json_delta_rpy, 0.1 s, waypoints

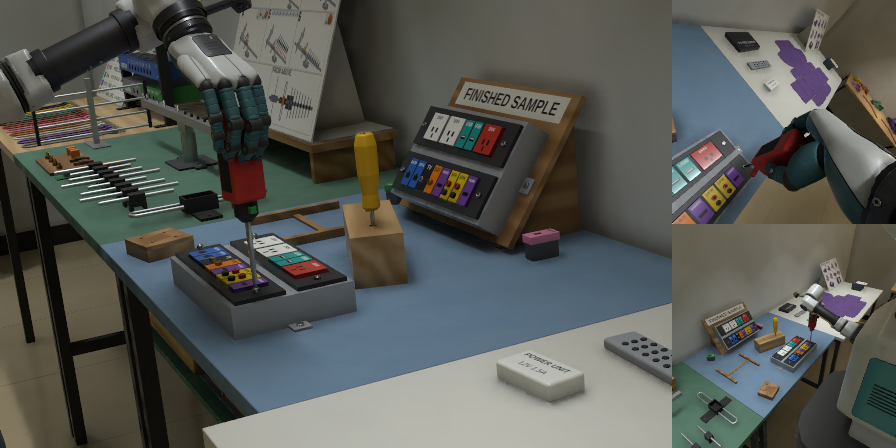R 438 -568 224, -3 -2 -100, 30 -95 1, 35, tips 23 22 124, 21 73 125, 4 71 125, -13 64 121, -27 68 110. Base. Camera 50 -1807 455, 36 90 -25, 91 -40 -10

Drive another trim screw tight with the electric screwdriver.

{"arm": {"position": {"x": -1.7, "y": 1.3, "z": -7.3}, "rotation": {"roll": 0.3, "pitch": 0.5, "yaw": -0.1}, "grip": 0.21, "thumb": {"thumb_x": -1.9, "thumb_y": 30.1, "thumb_z": -9.1}, "index": {"index_x": -0.3, "index_y": -19.2, "index_z": -5.0}, "middle": {"middle_x": 0.5, "middle_y": -8.1, "middle_z": -2.2}, "ring": {"ring_x": 0.3, "ring_y": -2.4, "ring_z": -0.7}, "little": {"little_x": 0.1, "little_y": -0.1, "little_z": 0.0}}, "base": {"forward": 0.1, "left": 0.1, "turn_left": 0.0}}
